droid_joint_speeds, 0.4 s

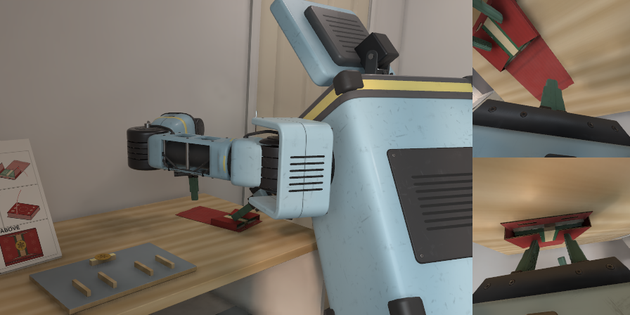R joints 108 7 -94 101 -146 56 -119, 511 158 32, 51 56 -65, -74 68 0, 50. L joints 120 44 -87 83 92 -85 23, 604 272 68, 6 -11 -99, 27 96 -9, 0. Torso joints 342. Base. Camera -724 651 450, 92 -35 -18, -35 -94 4

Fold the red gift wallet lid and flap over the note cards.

[-0.01, 0.00, -0.01, -0.01, -0.01, -0.01, 0.00, 0.54, -0.02, -0.66, -0.11, -1.25, -0.08, -0.10, -2.05, 1.00, 0.004, 0.000, 0.000, 0.000]
